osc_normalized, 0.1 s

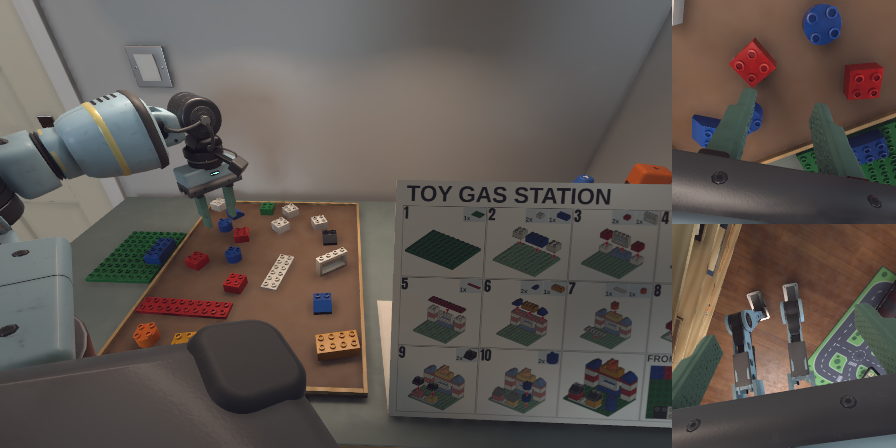R 339 -135 178, 0 0 -100, 0 -100 0, 110. L 306 646 79, -1 0 -100, -98 -20 1, 45. Base. Head 53 34. Camera 182 71 425, 50 66 -57, 80 -60 0

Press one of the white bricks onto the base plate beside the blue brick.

[0.000, 0.000, 0.000, 0.000, 0.000, 0.000, -1.00, 0.147, -0.052, -0.010, 0.000, 0.003, 0.194, 0.18, 0.000, 0.000, 0.000, 0.000, 0.000]
